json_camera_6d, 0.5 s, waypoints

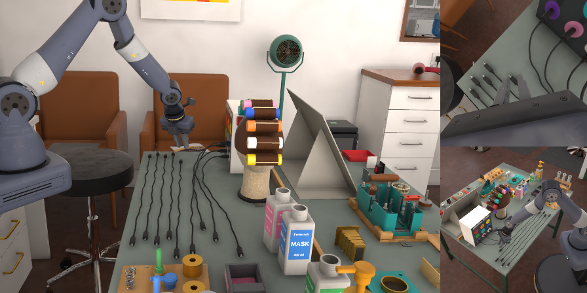R -136 -8 1473, 13 76 64, 92 16 -37, 19. Base. Camera 545, 4 -95 -32
{"arm": {"position": [-0.136, -0.008, 1.473], "rotation": [0.379, -0.635, 0.673, 0.917, 0.156, -0.368], "gripper": 0.019}, "base": [0.000, 0.000, 0.000]}

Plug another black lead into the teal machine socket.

{"arm": {"position": [-0.144, 0.034, 1.482], "rotation": [-0.010, -0.665, 0.747, 0.999, 0.028, 0.038], "gripper": 0.019}, "base": [0.000, 0.000, 0.000]}
